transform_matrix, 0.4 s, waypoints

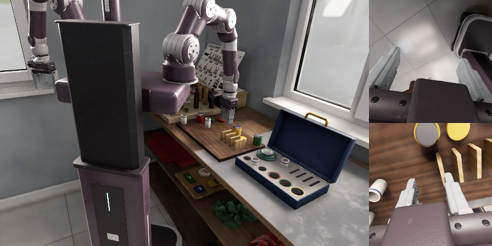R 377 -360 116, 0 -1 -100, -80 -60 1, 44. L 204 517 258, 0 0 -100, 0 -100 0, 94. Base. Camera -825 -400 645, 89 19 -42, 22 -97 3
right matrix: 0.596 -0.803 -0.003 0.377 -0.803 -0.596 -0.011 -0.360 0.007 0.008 -1.000 0.116; gripper: 0.044
left matrix: 1.000 0.000 -0.002 0.204 0.000 -1.000 0.000 0.517 -0.002 0.000 -1.000 0.258; gripper: 0.094
base: 0.000 0.000 0.000

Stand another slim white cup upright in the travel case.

right matrix: 0.589 -0.808 0.005 0.468 -0.808 -0.589 -0.009 -0.252 0.010 0.001 -1.000 0.103
left matrix: 1.000 0.000 -0.001 0.204 0.000 -1.000 -0.001 0.517 -0.001 0.001 -1.000 0.257
